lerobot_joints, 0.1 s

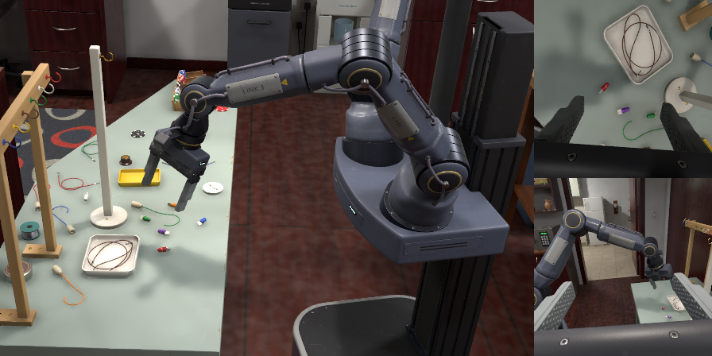R joints -31 -20 -50 100 51 91 85, 320 -251 451, 28 96 -7, 96 -28 2, 110. L joints -7 40 7 77 -34 51 -110, 623 144 144, 34 -2 -94, 63 -74 25, 85. Torso joints 457. Camera 713 1367 924, -21 -83 -52, -98 21 5
{"right_j1.pos": -31.0, "right_j2.pos": -20.5, "right_j3.pos": -50.0, "right_j4.pos": 100.2, "right_j5.pos": 51.3, "right_j6.pos": 91.4, "right_j7.pos": 85.3, "right_grip.pos": 100, "left_j1.pos": -7.2, "left_j2.pos": 39.9, "left_j3.pos": 7.2, "left_j4.pos": 76.9, "left_j5.pos": -34.3, "left_j6.pos": 51.5, "left_j7.pos": -110.2, "left_grip.pos": 77, "t1.pos": 456.9}

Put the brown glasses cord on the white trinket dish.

{"right_j1.pos": -31.0, "right_j2.pos": -20.4, "right_j3.pos": -50.0, "right_j4.pos": 100.2, "right_j5.pos": 51.3, "right_j6.pos": 91.4, "right_j7.pos": 85.3, "right_grip.pos": 100, "left_j1.pos": -8.2, "left_j2.pos": 41.7, "left_j3.pos": 5.6, "left_j4.pos": 75.1, "left_j5.pos": -33.3, "left_j6.pos": 53.2, "left_j7.pos": -104.8, "left_grip.pos": 47, "t1.pos": 456.9}
